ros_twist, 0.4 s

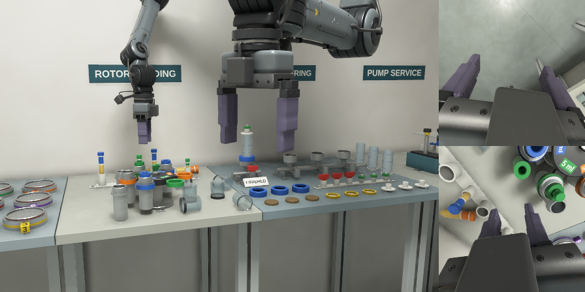R 174 -436 180, 0 0 -100, 76 65 0, 39. L 505 294 301, 0 0 -100, 0 -100 0, 94. Base. Camera 957 655 394, -71 -68 -18, -69 72 0

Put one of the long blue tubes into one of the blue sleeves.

right_twist: {linear: {x: -0.047, y: -0.039, z: 0.000}, angular: {x: 0.00, y: 0.00, z: 0.71}}
right_gripper: {position: 0.039}
left_twist: {linear: {x: 0.000, y: 0.000, z: 0.000}, angular: {x: 0.00, y: 0.00, z: 0.00}}
left_gripper: {position: 0.094}
cmd_vel: {linear: {x: 0.000, y: 0.000}, angular: {z: 0.000}}
